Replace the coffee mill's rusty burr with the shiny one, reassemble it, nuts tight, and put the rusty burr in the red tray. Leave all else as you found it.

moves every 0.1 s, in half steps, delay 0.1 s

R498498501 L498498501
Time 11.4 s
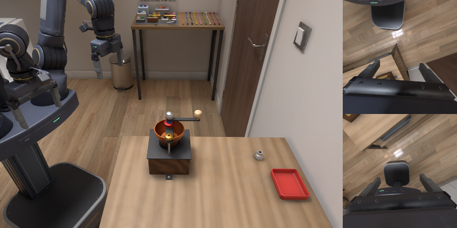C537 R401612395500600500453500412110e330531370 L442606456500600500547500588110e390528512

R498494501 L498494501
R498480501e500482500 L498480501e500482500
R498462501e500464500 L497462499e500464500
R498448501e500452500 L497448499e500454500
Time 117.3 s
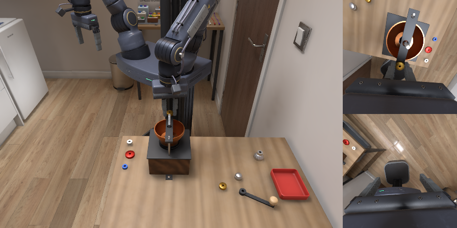C537 R413596494500600500421500561110e402515568 L498628418500600500401500486023e538522466

L499498503500376500500
L499498503500380500500
L499498503500378500500
L499498503500380500500
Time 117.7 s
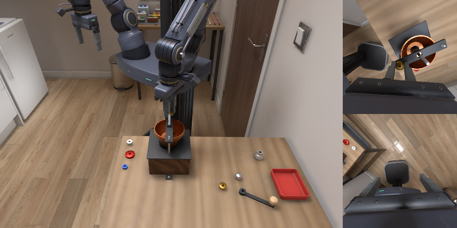C537 R413596494500600500421500561110e402515568 L498628418500600500456500410023e535520467

L499498503500378500500
L499498503500378500500
L499498503500376500500
L499498503500380500500
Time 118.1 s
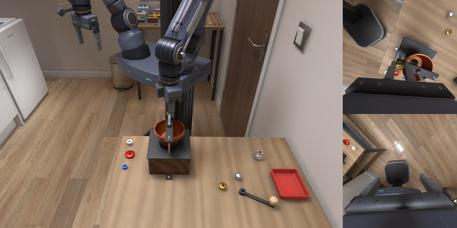C537 R413596494500600500421500561110e402515568 L498628418500600500531500405023e532519468

L499498503500378500500
L499498503500380500500
L499498503500376500500
L499498503500378500500
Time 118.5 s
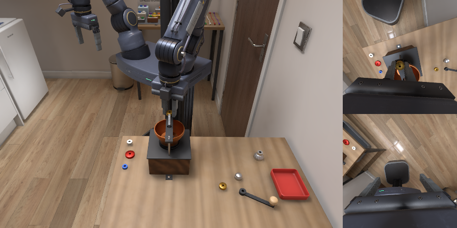C537 R413596494500600500421500561110e402515568 L498628418500600500596500472023e529518469

L499498503500380500500e490498499
L499498503500378500500
L499498503500378500500
L499498503500378500500
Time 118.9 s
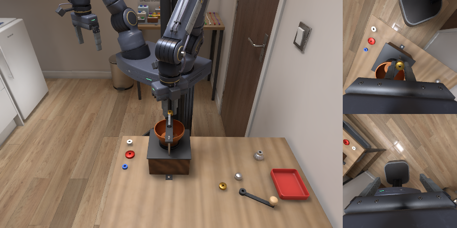C537 R414596494500600500421500561110e402515568 L498627418500600499583500555023e527517470

L499498503500380500500
L499498503500378500500
L499498503500378500500
L499498503500380500500
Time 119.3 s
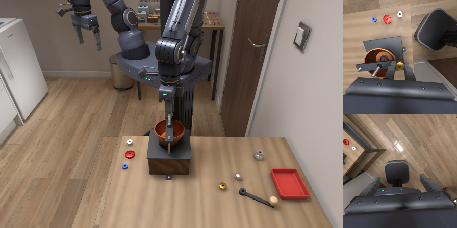C537 R413596494500600500421500561110e402515568 L498627418500600500512500599023e523516471

L499498503500378500500
L499498503500380500500
L499498503500392500500
L499498503500400500500
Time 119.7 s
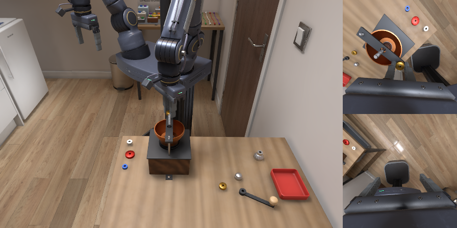C537 R413596494500600500421500561110e402515568 L498627418501600500433500574023e518515472

L499498503500420500510e461498508
L499498503500456500500
hold
hold
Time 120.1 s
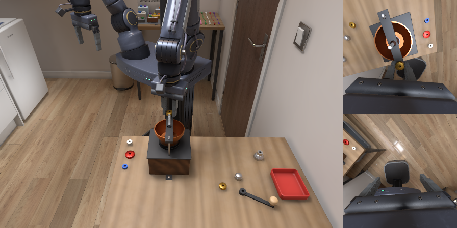C537 R413596494500600500421500561110e402515568 L498627418500600500407500537032e512515473

hold
hold
L501498502500518500500e492500502
L501498502500562500500
L499498503500602500500
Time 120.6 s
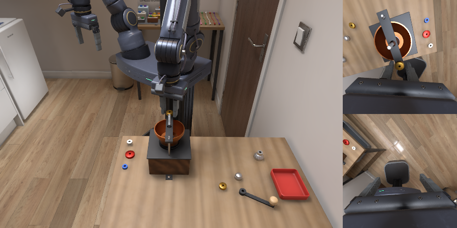C537 R413596494500600500421500561110e402515568 L498627418500600500409500541033e512515474

L501500502500618500500
L501500502500620500500
L501498502501624502500
L501498502501622502500
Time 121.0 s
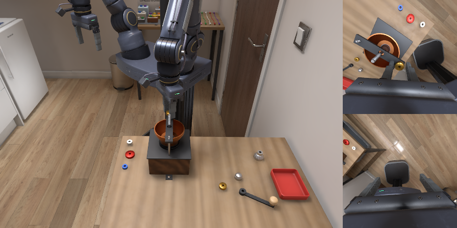C537 R413596494500600500421500561110e402515568 L497628418501600500464500593033e516515472

L501498502500620500500
L501498502500620500500
L501498502500622500500
L501498502500622500500
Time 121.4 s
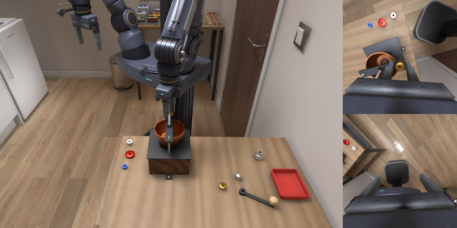C537 R413596494500600500421500561110e402515568 L498627418501600500549500587033e521516471

L501500502500622500500
L499500503500622500500
L499498503500620500500
L501498502500622500500
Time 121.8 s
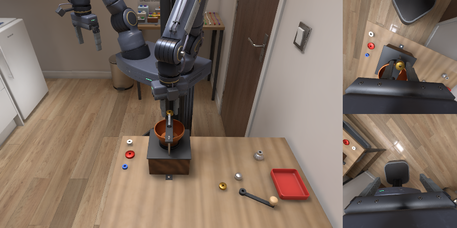C537 R413596494500600500421500561110e402515568 L498627418500600500598500520033e525517470

L501498502500622500500
L501498502500624500500
L499498503500620500500
L501498502500620500500
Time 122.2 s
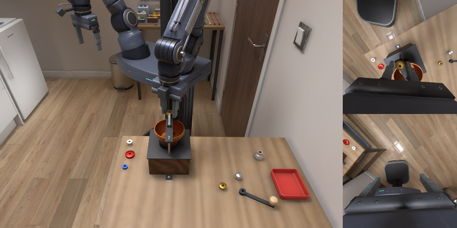C537 R413596494500600500421500561110e402515568 L498627418500600500584500446033e528518469

L501498502500620500500
L501498502500622500500
L499498503500622500500
L499500503500622500500
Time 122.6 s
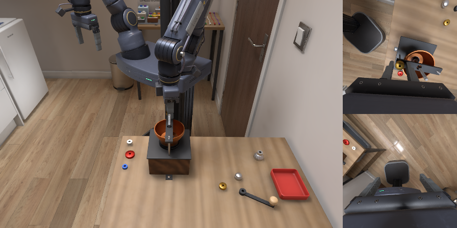C537 R413596494500600500421500561110e402515568 L498627418500600500503500400033e531519469

L499500503500622500500
L501498502500622500500
L501498502500622500500
L501498502500622500500
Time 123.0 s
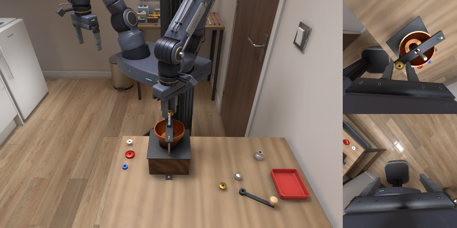C537 R413596494500600500421500561110e402515568 L497627418500600500433500425033e534520467

L502498503500622500500
L502498503500612500500e519510494
L499500503500588500500
L499500503500568500500
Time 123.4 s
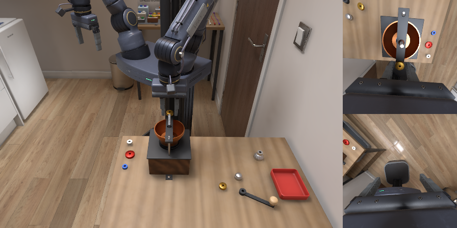C537 R413596494500600500421500561110e402515568 L498627418500600500401500512033e537521467

L499498503500558500500
L502498503500552500481e518510492
L501498502501532502500
hold
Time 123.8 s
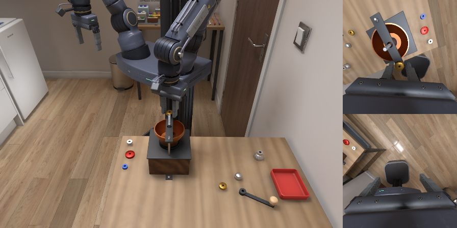C537 R413596494500600500421500561110e402515568 L497627418501600500416500554033e540523466

hold
hold
hold
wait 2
L499498503499452498500
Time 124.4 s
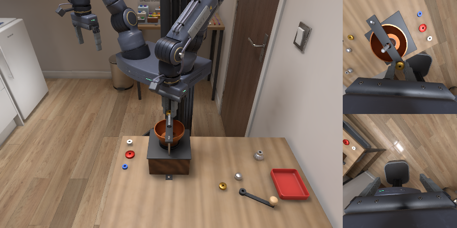C537 R413596494500600500421500561110e402515568 L498627418500600501419500558024e541523465

L499498503499404498500
L499498503500380500500
L499498503500378500500
L499498503499378498500
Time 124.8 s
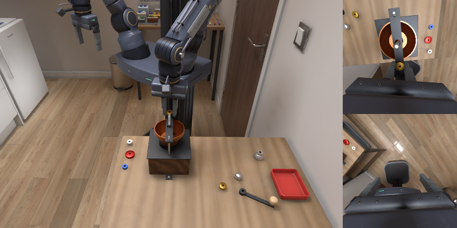C537 R414596494500600500421500561110e402515568 L498627418500600501402500519024e539522466

L499498503499378498500
L499498503500378500500
L499498503500378500500
L499498503500378500500
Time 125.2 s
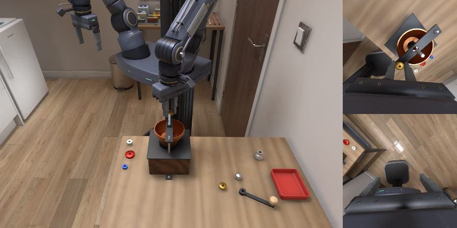C537 R414596494500600500421500561110e402515568 L498627418500600500430500429024e536521467

L499498503500380500500
L499498503500378500500
L499498503500378500500e491498500
L499498503500378500500
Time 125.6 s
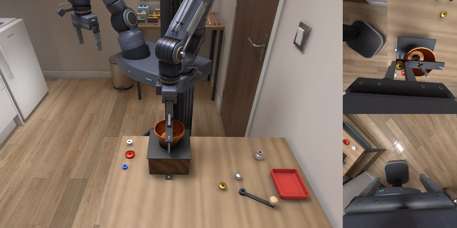C537 R413596494500600500421500561110e402515568 L498627418500600500509500400024e533519468

L498498501500378500500
L498498501500378500500
L498498501500378500500
L498498501500380500500
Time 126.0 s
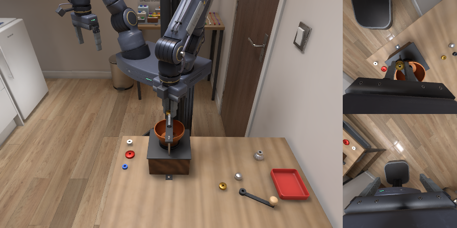C537 R414596494500600500421500561110e402515568 L498627418500600500582500443024e531518469

L498498501500378500500
L498498501500378500500
L499498503500378500500
L499498503500378500500
